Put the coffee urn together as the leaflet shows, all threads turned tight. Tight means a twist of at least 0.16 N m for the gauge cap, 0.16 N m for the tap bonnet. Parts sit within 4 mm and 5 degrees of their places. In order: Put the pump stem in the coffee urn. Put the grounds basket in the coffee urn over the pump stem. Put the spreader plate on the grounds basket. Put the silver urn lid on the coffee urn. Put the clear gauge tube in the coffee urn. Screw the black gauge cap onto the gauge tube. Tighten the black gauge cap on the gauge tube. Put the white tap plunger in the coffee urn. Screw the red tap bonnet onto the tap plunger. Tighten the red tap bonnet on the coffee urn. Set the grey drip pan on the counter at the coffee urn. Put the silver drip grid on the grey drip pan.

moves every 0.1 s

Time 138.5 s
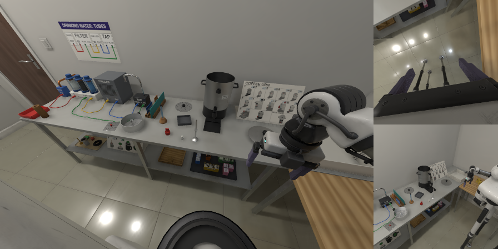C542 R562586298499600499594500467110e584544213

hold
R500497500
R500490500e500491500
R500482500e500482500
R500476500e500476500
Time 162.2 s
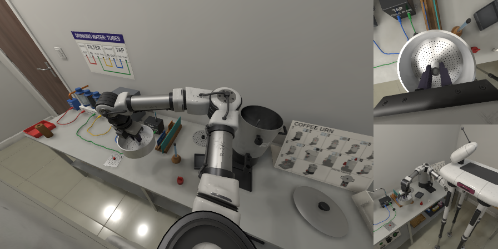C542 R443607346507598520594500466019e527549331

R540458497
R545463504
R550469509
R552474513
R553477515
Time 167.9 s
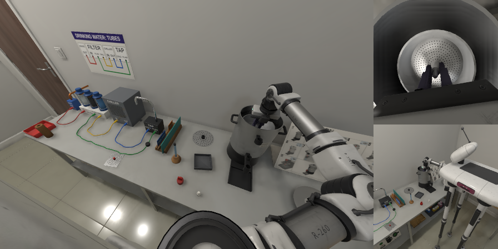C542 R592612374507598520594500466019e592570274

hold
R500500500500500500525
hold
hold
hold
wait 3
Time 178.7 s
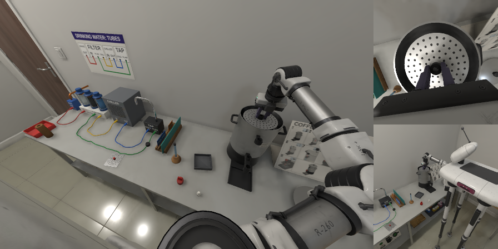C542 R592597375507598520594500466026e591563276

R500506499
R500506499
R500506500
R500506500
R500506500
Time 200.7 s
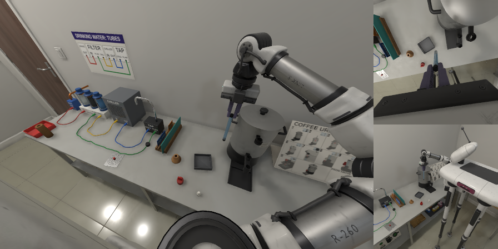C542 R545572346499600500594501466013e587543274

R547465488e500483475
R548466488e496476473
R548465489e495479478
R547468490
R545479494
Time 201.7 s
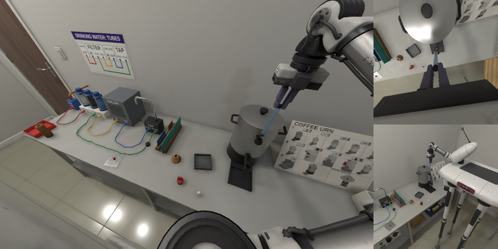C542 R579558342500600500594500466013e588538261

hold
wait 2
R499501500
R500504500
R500506500
R501506500
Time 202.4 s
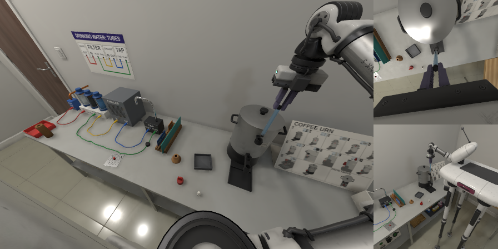C542 R579560341500600500594500466013e588539261

R500506500
R500506500
R500506500
R500506500
R500506500
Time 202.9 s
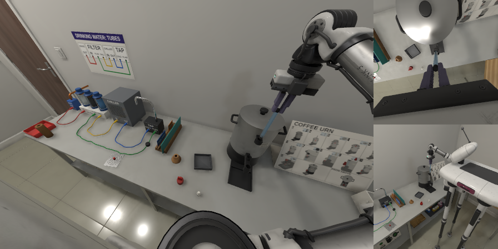C542 R579563341500600500594500466013e589541260

R500506500
R500506500
R500506500
R500505500
hold
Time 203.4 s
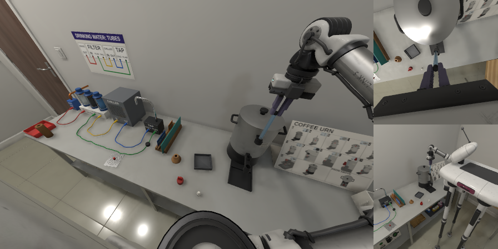C542 R579566341500600500594500466013e590542260

hold
hold
R500511500
R501523500
R501532501e504508492
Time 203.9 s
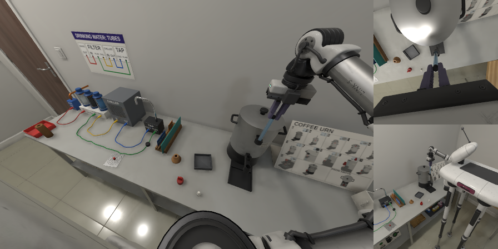C542 R579570341500600500594500466013e591545259

R501533501e501499489
R500532500e502502490
R500532500e504510493
R500531500
R501526500
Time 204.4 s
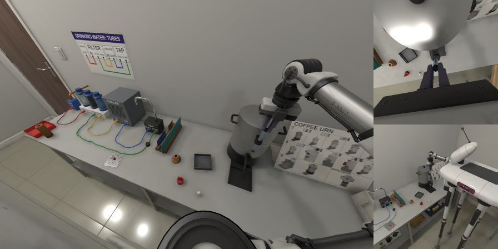C542 R579588342499600500594500466013e592548255

R500515500
R500505500
hold
hold
R500507500
R499513500
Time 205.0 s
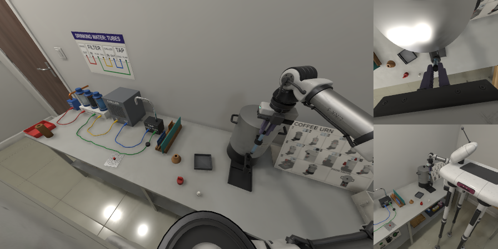C542 R579593342500600500594500466013e593550255

R499515499500500499500
R499512500
R500511500
R500510500
R500510500
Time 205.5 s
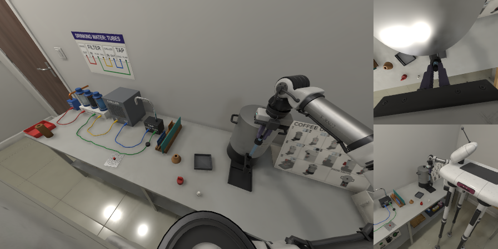C542 R579598342500600500594500466013e594553254

R500509500
hold
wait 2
R500500500500500500515
hold
hold
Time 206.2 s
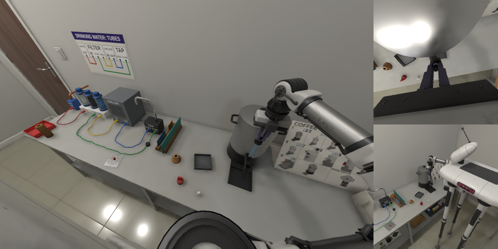C542 R579600342500600500594500466013e594555254

hold
R500498500
R500490500
R500479500
R500469500
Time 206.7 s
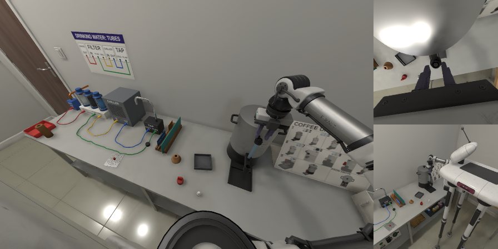C542 R579596342500600500594500466028e594553254

R500465500
R499468500
R499476500
R500487500
hold
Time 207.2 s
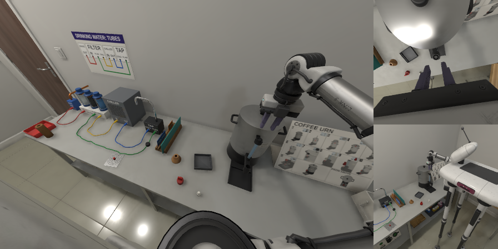C542 R579583342500600500594500466028e592546255

R500500500
hold
hold
R485500505500498500532
R470500510500495500500
R454500515500493500500
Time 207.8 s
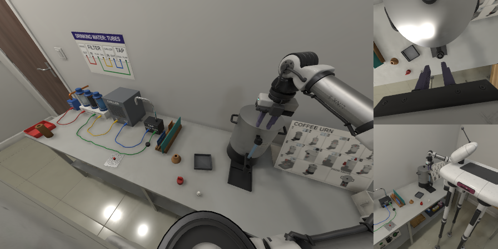C542 R573583343500600500595500469030e591546258

R447500517500492500500
R443500519500491500500
R442500520501491501500e489492534
R442500519500491501500
R442500518500491501500
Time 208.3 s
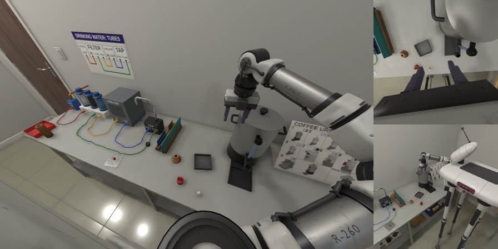C542 R545583352500600500599500483060e586542274

R443501519500491500500
R443503519500491500500
R443505519500491500500
R442507518501491501500
R443510518501491501500
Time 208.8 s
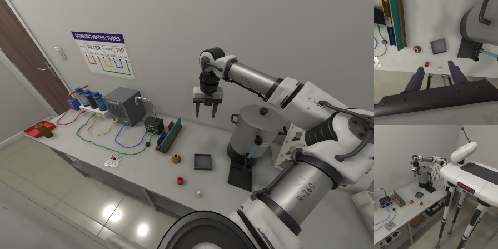C542 R516585361500600500600500499060e575541295

R444513518500491501500e470500538
R445515518500491500500
R444516517501491500500
R444516517501491500500
R445516517500491501500
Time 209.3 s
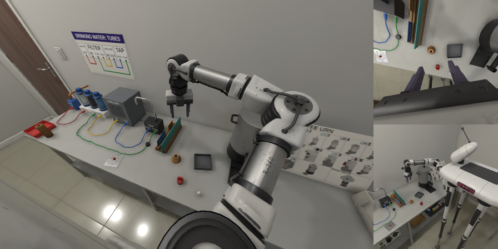C542 R488592369500600500599500515060e558543314

R445517518500491501500
R445517517500491500500
R445516517501491500500
R445516517501491500500
R445517517501491500500
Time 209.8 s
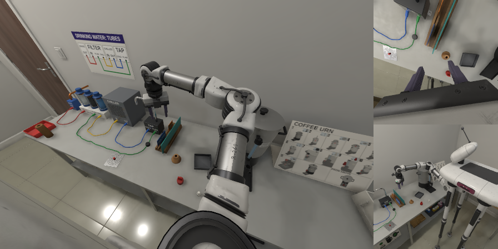C542 R460601378500600500595500530060e535548328

R445517517501491500500
R447522517501491501500
R450527517500490501500
R458537515500490500500
R467545513501489500500
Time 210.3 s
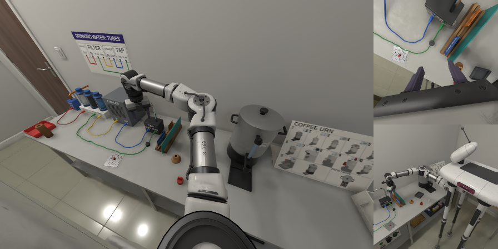C542 R436611385500600499590500544060e508557335

R480554510501490500500
R490558507501490500500
R497559505501491500500
R499557503501491501500
R501548502500493501500
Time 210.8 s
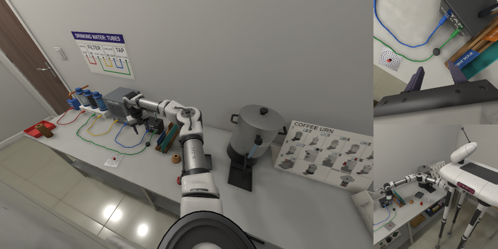C542 R428641388500600500580500560060e501572337

R501537502500495500500
R501520502500497500500
R500508500
hold
hold
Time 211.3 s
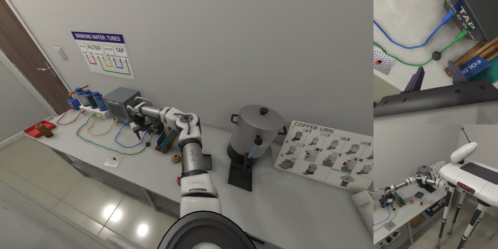C542 R428652389500600500577501564060e500578337

hold
R500510501
R501521501
R501531500
R501534500501500500500
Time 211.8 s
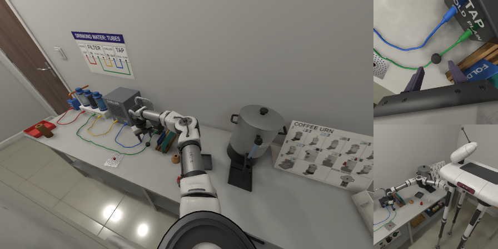C542 R429659389500600499577501564060e499581337

R500532500
R500527500
R500522500
R501518500
R500511500
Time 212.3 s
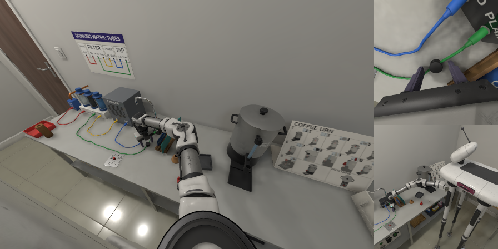C542 R429672389500600500577500564060e497588336

hold
hold
hold
R500500500500500500460
hold
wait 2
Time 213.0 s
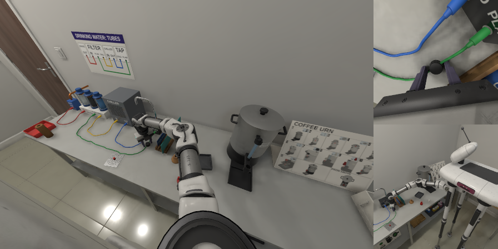C542 R429673389500600500577500564036e497589335

hold
hold
R500492500
R500477500
R501461500
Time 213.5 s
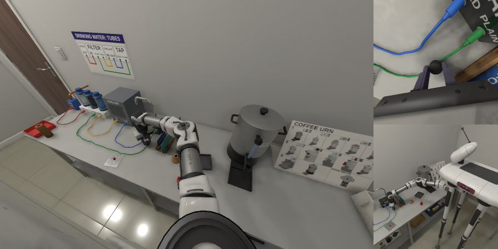C542 R429667389499600501577500564031e498587336

R501450499500501500500
R503443499499502500500
R504441498499504500500
R507441498499506500500
R508442496500508500500
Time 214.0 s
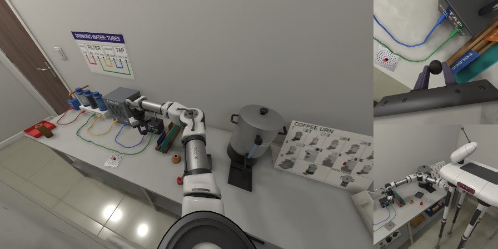C542 R431639388499600500581500559031e504572337

R512443495500509500500
R515444494500509499500
R522447493499510500500
R530453490499511500500
R541463486499511500500
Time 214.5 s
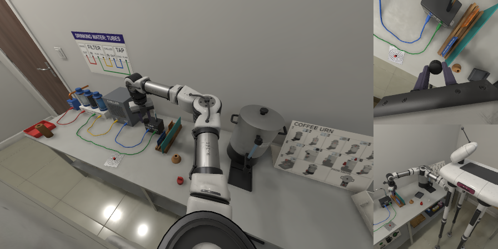C542 R442612385500600501590500544031e515557335

R548474483499510500500
R553483482499510500500
R555489481499510500500e553486479
R556493481499509500500
R556494480499509500500
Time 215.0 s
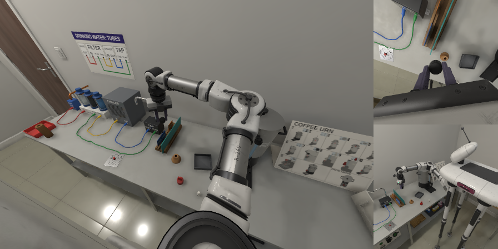C542 R469604376500600500596500528031e541549326

R556494480499509500500
R556493481500509500500
R556493481500509500500
R556493481499509499500
R556493481499510499500
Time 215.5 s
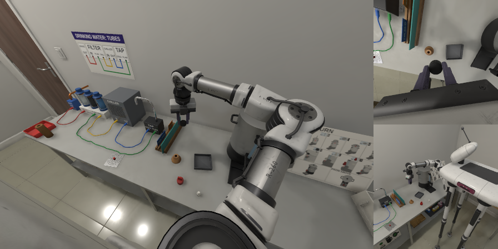C542 R497601366500600500599500512031e564547310

R556492481499509500500
R556491481500509500500
R556490482500509500500
R556490482499510500500e524495458
R555489483499509500500
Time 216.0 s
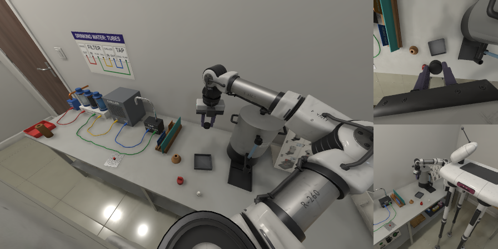C542 R522596358500600500600500497031e580545289

R555488483500509499500
R556488483500509499500
R556488483500509500500
R556488483499509500500
R556488483499509500500
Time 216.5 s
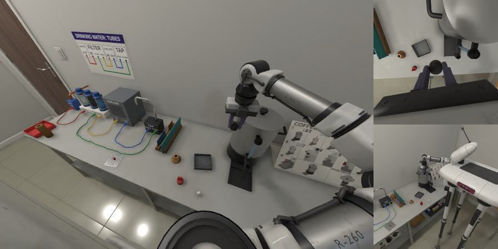C542 R553590349500600500598500480031e589545269

R556488483500509499500
R554488483500509499500
R551489484500509499500e502496475
R540497488500507500500
R525509493500504500500
